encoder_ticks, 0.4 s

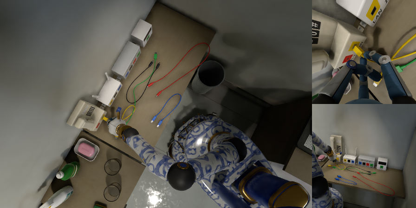R joints -72 45 -38 106 -95 -9 -54, 535 361 47, 56 22 -80, -74 -30 -60, 14, tips 0 28 102, 9 2 147, -7 2 146. Torso joints 529. Base. Camera 332 203 1360, 9 -7 -99, -64 -77 -1
1233,2564,1610,3258,972,1941,1438,14,0,28,102,9,2,147,-7,2,146,529,0,0,2048

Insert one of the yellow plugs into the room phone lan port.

1229,2592,1586,3223,932,1916,1493,2,0,28,101,-3,0,139,2,1,140,529,0,0,2048
